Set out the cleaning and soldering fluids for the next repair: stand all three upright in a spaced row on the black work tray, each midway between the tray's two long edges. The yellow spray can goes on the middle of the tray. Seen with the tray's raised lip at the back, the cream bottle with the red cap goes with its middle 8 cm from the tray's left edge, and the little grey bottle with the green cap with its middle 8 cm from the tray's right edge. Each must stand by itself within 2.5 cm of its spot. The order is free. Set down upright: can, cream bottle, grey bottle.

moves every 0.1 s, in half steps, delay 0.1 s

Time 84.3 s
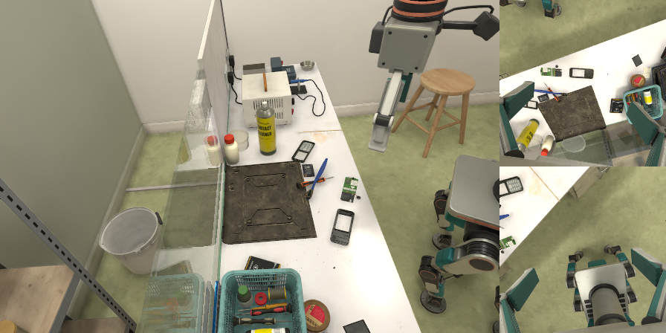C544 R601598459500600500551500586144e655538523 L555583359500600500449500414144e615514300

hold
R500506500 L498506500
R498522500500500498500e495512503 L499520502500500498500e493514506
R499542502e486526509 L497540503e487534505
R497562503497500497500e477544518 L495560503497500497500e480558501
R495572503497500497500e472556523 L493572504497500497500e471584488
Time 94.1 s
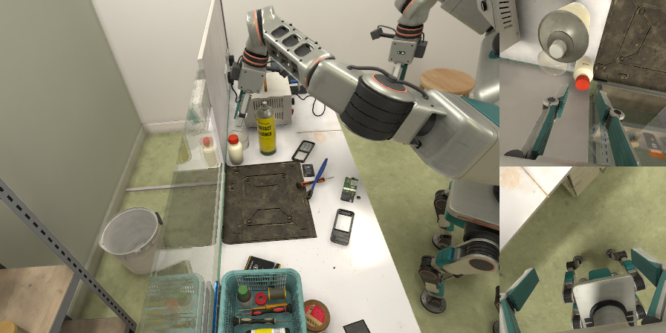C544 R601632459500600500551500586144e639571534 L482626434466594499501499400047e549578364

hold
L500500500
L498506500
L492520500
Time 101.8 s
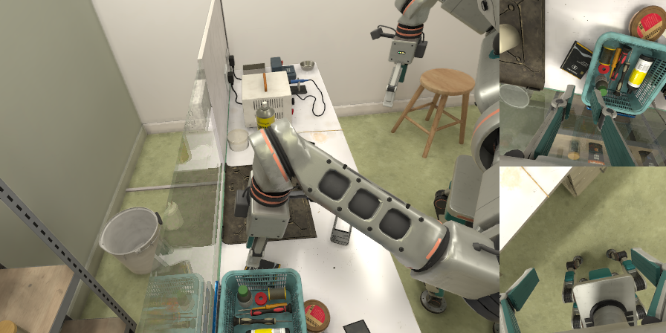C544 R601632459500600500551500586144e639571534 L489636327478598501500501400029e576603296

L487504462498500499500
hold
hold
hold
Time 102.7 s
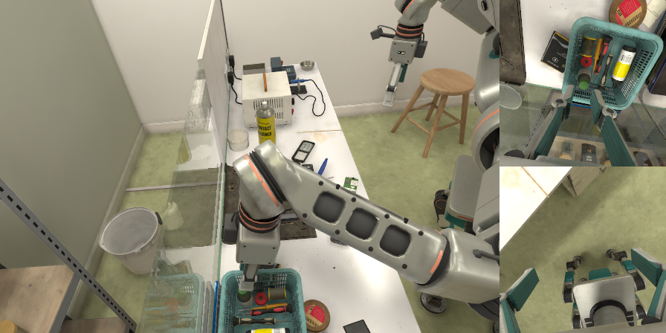C544 R601632459500600500551500586144e639571534 L487637320479598500500500400029e576603297

L486552495500506500500
L487556497500506500500
L487550497
L492538500
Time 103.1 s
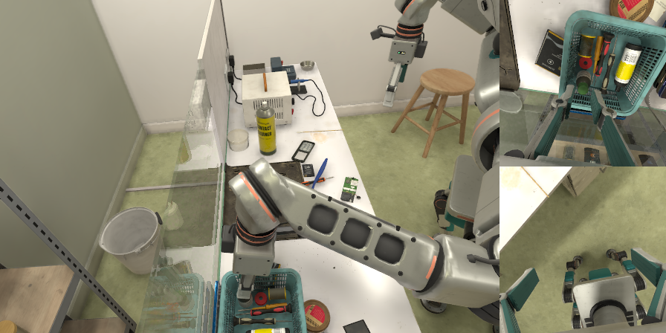C544 R601632459500600500551500586144e639571534 L485646320480598500496499400029e576604296

L494530499
L496522501
hold
hold
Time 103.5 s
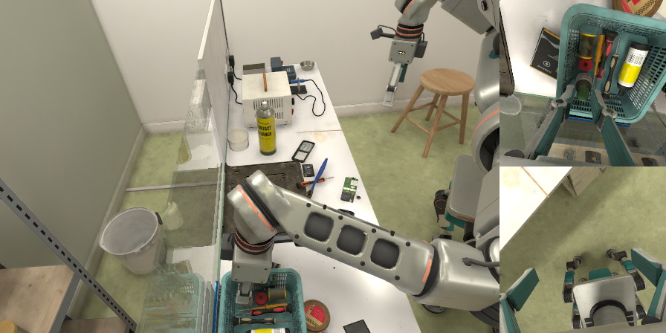C544 R601632459500600500551500586144e639571534 L484650319480598500496500400029e576605296

hold
L500500500500500500487
hold
hold
hold
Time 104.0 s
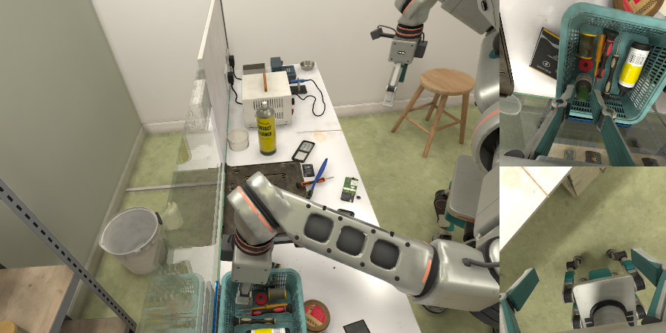C544 R601632459500600500551500586144e639571534 L484650319480598500496500400019e576605296

L500500500500500500494
hold
hold
hold
L500482500
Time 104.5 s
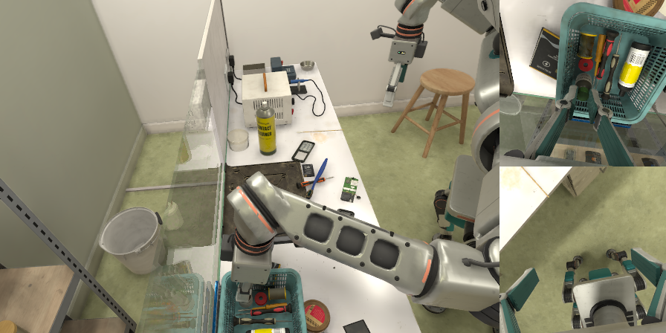C544 R601632459500600500551500586144e639571534 L484650320480598500496500400019e576605296

L502460500
L504426501
L507402503
L508388508
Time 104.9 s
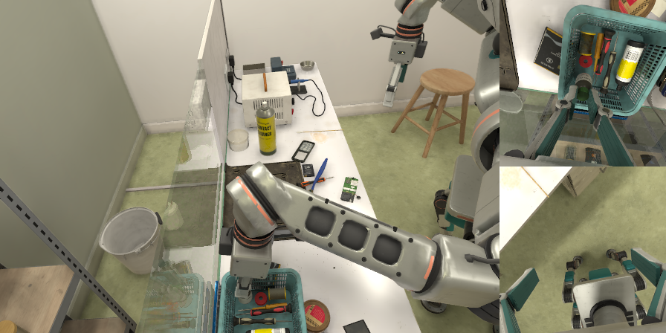C544 R601632459500600500551500586144e639571534 L485641320479598501496500400019e575602297

L509386521500500500500
L511406547
L513428575
L516456603
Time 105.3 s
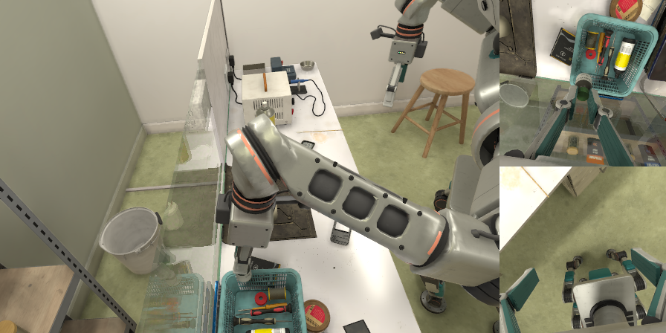C544 R601632459500600500551500586144e639571534 L486624326479598501496500400019e573595301

L516474622e480470529
L519486633e479472532
L520490637e472470539
L520492639
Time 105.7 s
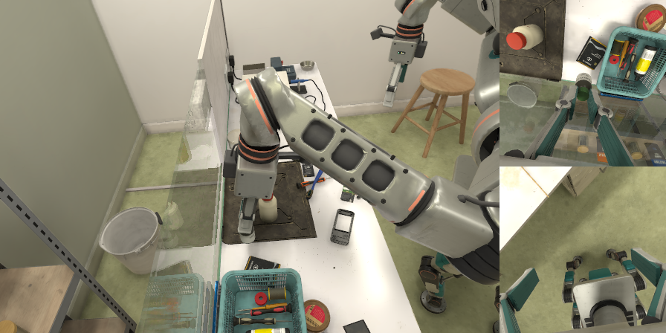C544 R601632459500600500551500586144e639571534 L489621346479598500496499400019e569589306

L520490637
L520496637
L518504638
L520514637e472468558
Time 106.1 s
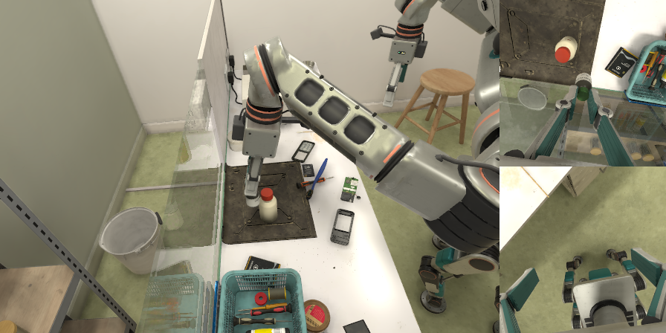C544 R601632459500600500551500586144e639570534 L492620368479598500496499400019e565582315

L519526635e469478561
L520542631e467488561
L519552625e469490561
L520564619e471496558
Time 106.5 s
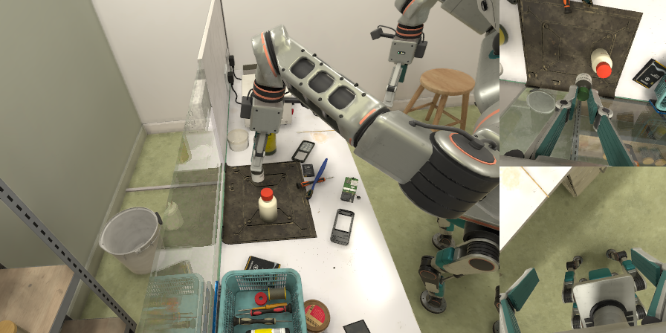C544 R601632459500600500551500586144e639571534 L495625390479598500496499400019e560579325

L520574610e468508557
L515588589
L511594565
L506582536
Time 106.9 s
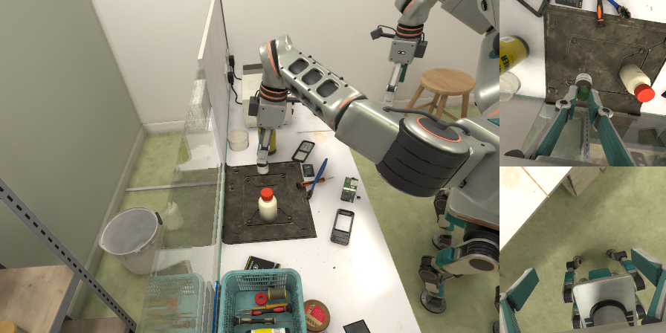C544 R601632459500600500551500586144e639571534 L498639405479598500496499400019e555580334

L504562518
L501536506
hold
L500506500
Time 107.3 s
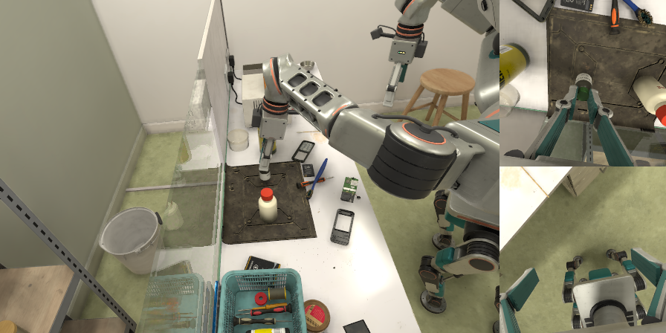C544 R601632459500600500551500586144e639571534 L498647408479598501496500400019e554583334

hold
hold
L498508499
L498514500
L500518500
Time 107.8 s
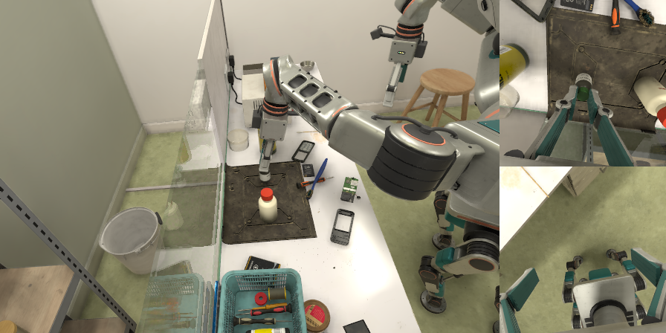C544 R601632459500600500551500586144e639571534 L498647408479598501496500400019e554583334

L500516500
L500512500
hold
hold
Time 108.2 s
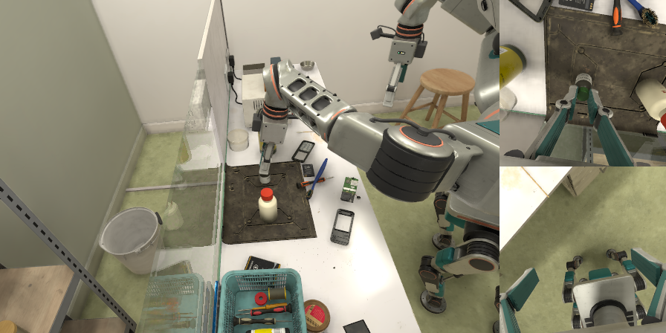C544 R601632459500600500551500586144e639571534 L498650408479598501496500400019e553584334

L500502500500500500516
hold
hold
hold
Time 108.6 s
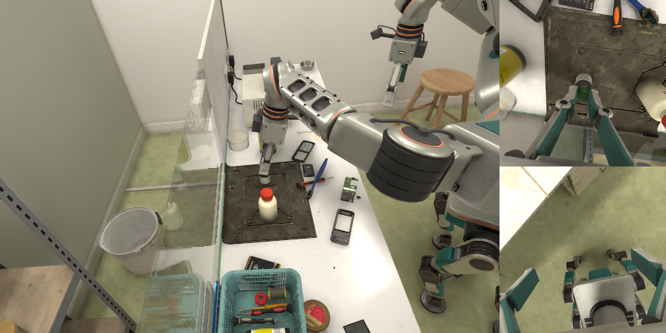C544 R601632459500600500551500586144e639571534 L498650408479598501496500400032e553584334

L500498500
hold
hold
hold
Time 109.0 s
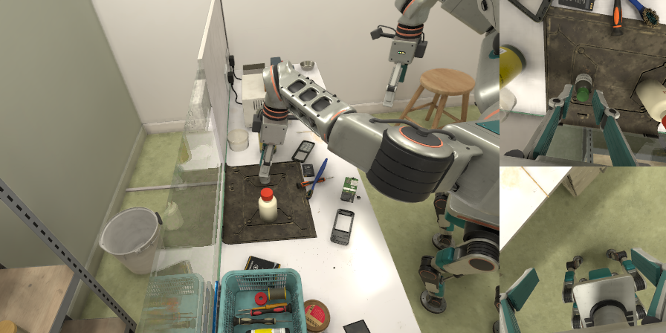C544 R601632459500600500551500586144e639571534 L498650408479598501496500400035e553584334

L504482499
L508462500e504490499
L514428505e510474500
L519406510500504500540e513464503
L518386523500514502540e514452515
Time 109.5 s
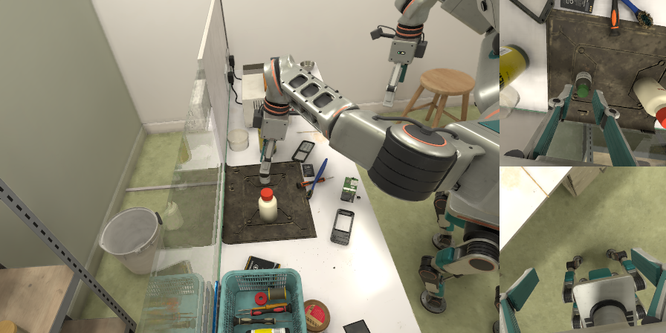C544 R601632459500600500551500586144e639571534 L499643408479598501496500400035e555581334

L518376535501526504540e513450522
L518376551499536506540e510450535
L517380562499540506522e508452543
L521392579502540508500e505454554
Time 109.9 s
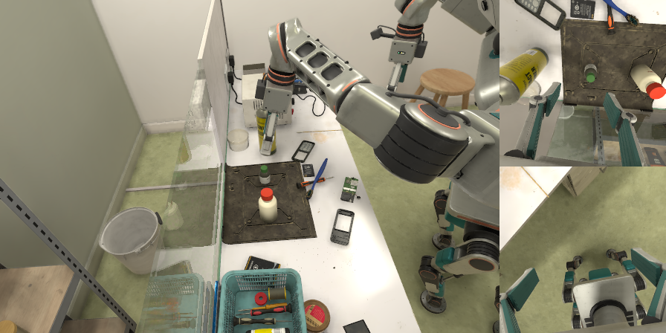C544 R601632459500600500551500586144e639571534 L502624414477597504482500402082e556573338

L524410595502540508500e501462564
L527438605504538507500
L525462605503534505500
L521482588503528503500
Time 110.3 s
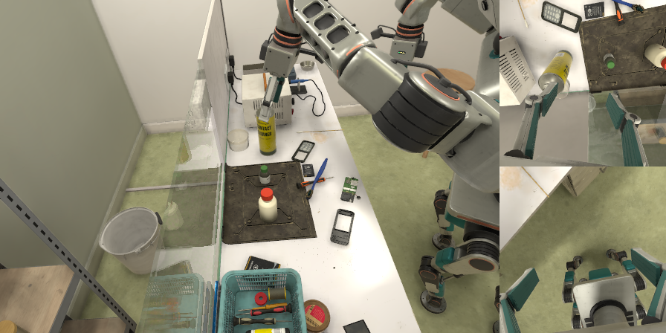C544 R601632459500600500551500586144e639571534 L506610429475596510461500408083e556568349

L515492564503520503500
L511498537
L504500518
hold
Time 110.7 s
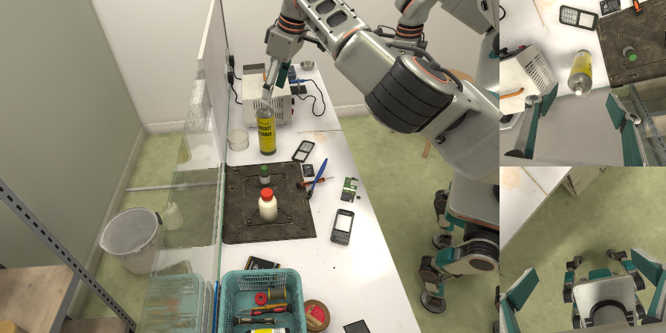C544 R601632459500600500551500586144e639571534 L509608439475596514451500413083e556567354

L500500502
L500500500500500500500
hold
L498508500500500500494
L493524504e492514500
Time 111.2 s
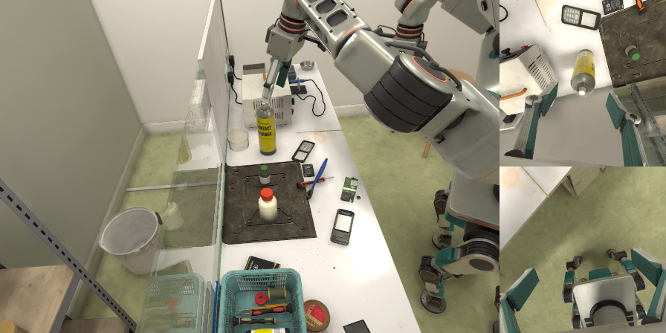C544 R601632459500600500551500586144e639571534 L509608439475596515451500413083e556567354

L487548507e484530500
L478576511e478542501
L474594512e474552502
L470600513
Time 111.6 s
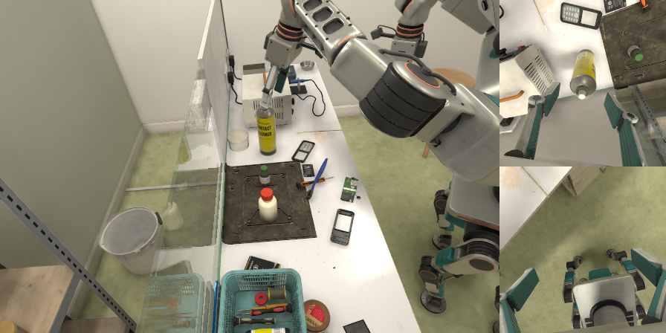C544 R601632459500600500551500586144e639571534 L506616441475596514451500413077e553572355

L474588512
L479570509
L485550508
L491538504
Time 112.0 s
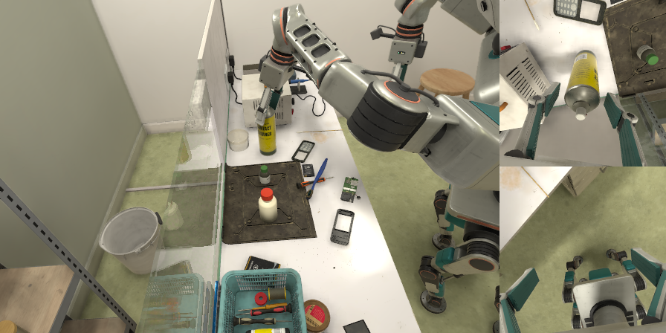C544 R601632459500600500551500586144e639571534 L502630443475596514451500413077e550578355

L493526504
hold
hold
L500502500
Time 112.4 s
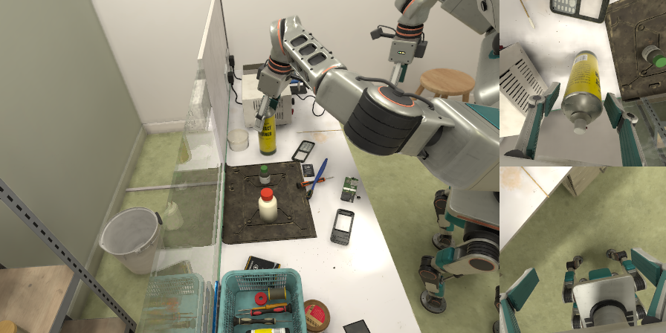C544 R601632459500600500551500586144e639571534 L501634443475596514451500413077e549580356

L500500500500500500475
hold
L500500500
hold
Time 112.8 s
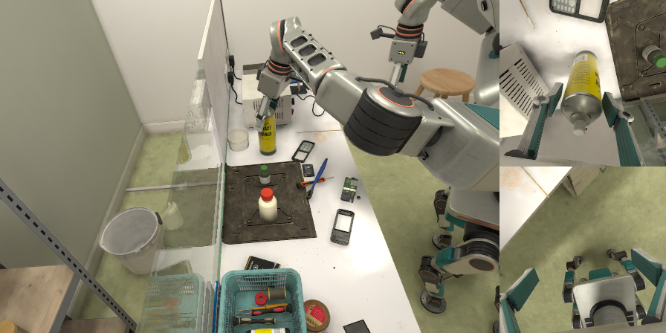C544 R601632459500600500551500586144e639571534 L501634443475596514451500413055e549580356

L500500500500500500493
hold
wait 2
L500480500
L500458498e506486501
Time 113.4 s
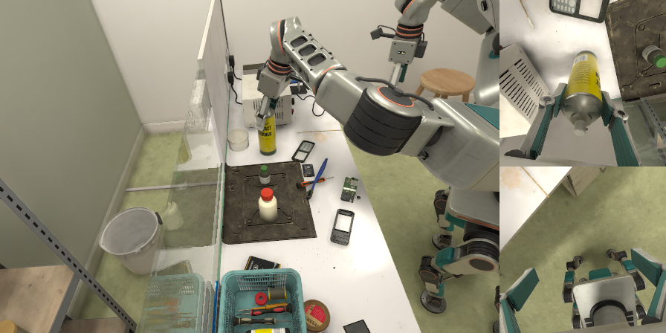C544 R601632459500600500551500586144e639571534 L501634443475596514451500413055e549579356

L500424492e511474502
L499402480
L498402455500502500500
L496416429498504500500
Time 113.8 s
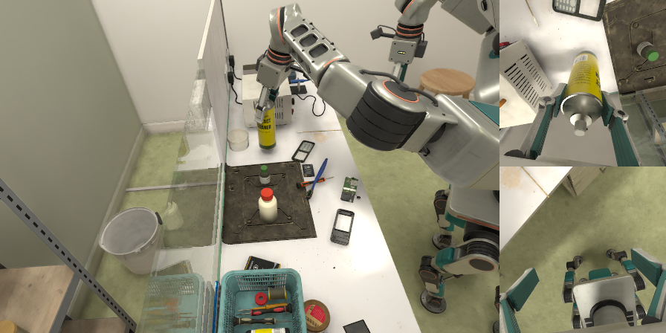C544 R601632459500600500551500586144e639570534 L501623441475596515451500413055e552574355

L494444397498506500500e520494419
L491466375500508500500e518512401
L492482360500508500500e521526388
L491486356500510500500e525530389
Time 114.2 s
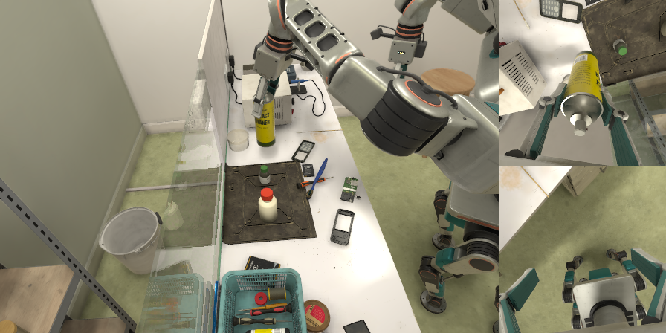C544 R601632459500600500551500586144e639571534 L500613425475595516448500415055e555575341

L491492356498510499500e527536397
L492498362498508499500
L493518382498506499500
L495544407
